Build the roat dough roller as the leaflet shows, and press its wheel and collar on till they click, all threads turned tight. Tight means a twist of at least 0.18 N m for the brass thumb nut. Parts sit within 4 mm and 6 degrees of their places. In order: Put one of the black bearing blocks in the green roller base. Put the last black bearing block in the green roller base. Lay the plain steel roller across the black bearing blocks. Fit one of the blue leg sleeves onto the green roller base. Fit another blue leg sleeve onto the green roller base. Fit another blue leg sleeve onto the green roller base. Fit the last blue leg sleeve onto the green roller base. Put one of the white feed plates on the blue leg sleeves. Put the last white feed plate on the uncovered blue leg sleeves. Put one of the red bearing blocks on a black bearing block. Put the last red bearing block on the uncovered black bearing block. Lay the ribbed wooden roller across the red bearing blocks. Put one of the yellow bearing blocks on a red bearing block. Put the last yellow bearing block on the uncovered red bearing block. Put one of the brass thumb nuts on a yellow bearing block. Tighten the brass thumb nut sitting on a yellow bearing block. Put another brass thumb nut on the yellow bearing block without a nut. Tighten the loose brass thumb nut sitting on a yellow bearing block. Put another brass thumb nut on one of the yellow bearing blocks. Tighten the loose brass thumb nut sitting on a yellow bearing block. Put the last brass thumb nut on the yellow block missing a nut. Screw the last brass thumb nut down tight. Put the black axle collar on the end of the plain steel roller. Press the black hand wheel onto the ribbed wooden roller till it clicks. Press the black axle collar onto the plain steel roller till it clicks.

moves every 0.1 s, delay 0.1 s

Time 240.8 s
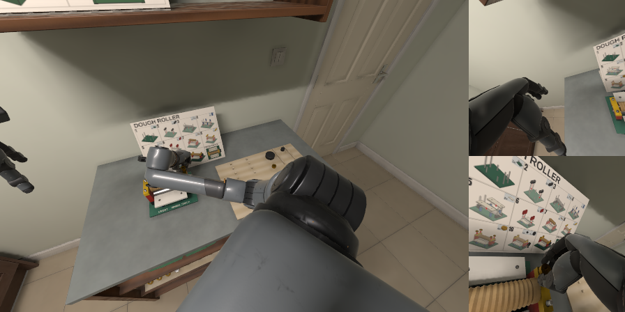C547 R441645368499600501522499598019t517528623i525564625m506562625r486543556e520616316 L380571304500600499580499440096t517513622i529394623m506393625r482393621e388532201 E447547

R501499499500447500500t500497500i500502500m500503500
R501499499500446500500t500497500i500503500m500504500
R500500500500446500500t500499500e540473522
R500500500500447501500
R501499501499447501500m500502500r500499502
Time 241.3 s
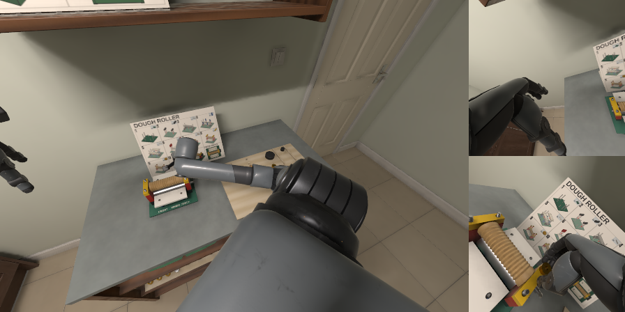C547 R440645368501600501431500573027t517524623i525568625m506567625r486543556e543607326 L380571304500600500580499440096t517513622i529394623m506393625r482393621e388532201 E447547

R501499501499447501500i500501500m500502499r500499505
R501499502500449501500t500499500r500499505e495467526
R500499502500449500500r500499505
R499499502499448500500r500499505
R499498501499447500500r500499505
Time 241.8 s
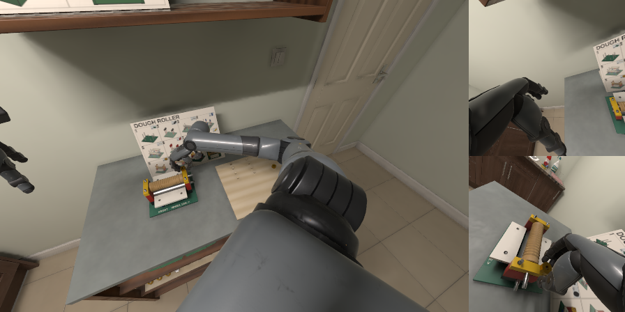C547 R440645368501600502402501483029t517524623i526569625m506569624r487541562e545590340 L380571304500600499580500440096t517513622i529394623m506393625r482393621e388532201 E447547

R499499500499446500500
R499499500499446500500
R499499500499446499500
R498499500500446499500
R498499499500446499500
